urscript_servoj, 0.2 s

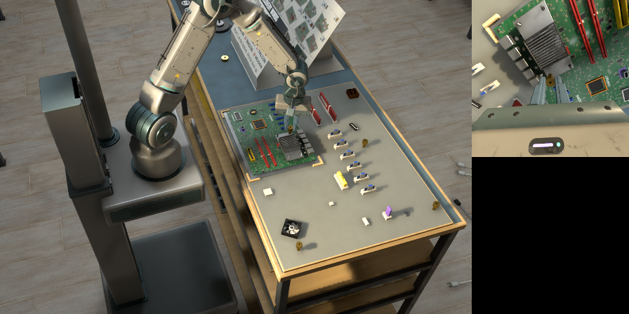R joints -29 36 -30 115 30 36 95, 514 43 73, 0 0 -100, -91 42 0, 16. Torso joints 541. Base. Camera -24 -1017 1257, 20 63 -75, 95 -32 -1
servoj([-0.5042, 0.6308, -0.5152, 2.0069, 0.5219, 0.6337, 1.6510])
rq_move(219)
set_torso([0.541])
set_base([0.000, 0.000, 0.0000])

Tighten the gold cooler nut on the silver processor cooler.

servoj([-0.5016, 0.6312, -0.5131, 2.0055, 0.5192, 0.6341, 1.6447])
rq_move(255)
